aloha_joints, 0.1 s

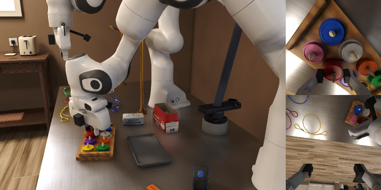R joints 3 -9 6 134 1 55 8, 536 -282 300, 0 0 -100, 0 100 0, 80. L joints 38 41 9 106 2 37 69, 480 -110 40, -13 -6 -99, -43 90 0, 37. Camera 628 750 445, -37 -88 -30, -92 38 0
[0.665, 0.712, 0.163, 1.842, 0.042, 0.644, 1.203, 0.46, 0.055, -0.156, 0.104, 2.336, 0.020, 0.961, 0.148, 1.00]

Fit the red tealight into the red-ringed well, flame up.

[0.666, 0.722, 0.162, 1.839, 0.041, 0.635, 1.203, 0.34, 0.055, -0.157, 0.104, 2.336, 0.020, 0.961, 0.148, 1.00]
